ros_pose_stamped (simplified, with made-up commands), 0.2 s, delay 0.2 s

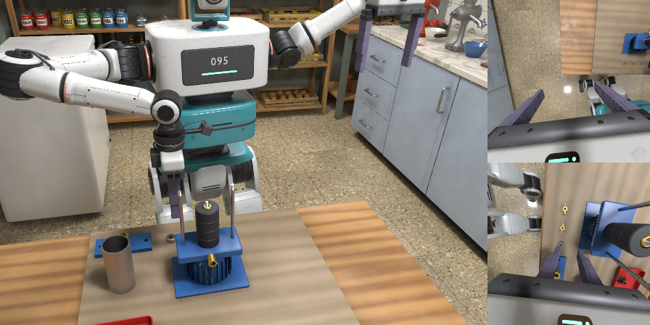R 367 -188 141, 0 0 -100, 99 -14 0, 42. L 380 347 448, 0 0 -100, 0 -100 0, 128. Base. Camera 1165 -334 732, -80 32 -50, 36 93 2
right_pose: {position: {x: 0.3673, y: -0.1879, z: 0.1411}, orientation: {x: 0.756, y: 0.654, z: 0.002, w: 0.000}}
right_gripper: {position: 0.0424}
left_pose: {position: {x: 0.3795, y: 0.3470, z: 0.4478}, orientation: {x: 1.000, y: 0.000, z: -0.001, w: 0.001}}
left_gripper: {position: 0.1280}
base: {forward: 0.0000, left: 0.0000, turn_left: 0.000}

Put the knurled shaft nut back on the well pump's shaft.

right_pose: {position: {x: 0.3381, y: -0.2000, z: 0.0740}, orientation: {x: 0.756, y: 0.654, z: 0.002, w: 0.000}}
left_pose: {position: {x: 0.3796, y: 0.3468, z: 0.4479}, orientation: {x: 1.000, y: 0.000, z: -0.001, w: 0.001}}
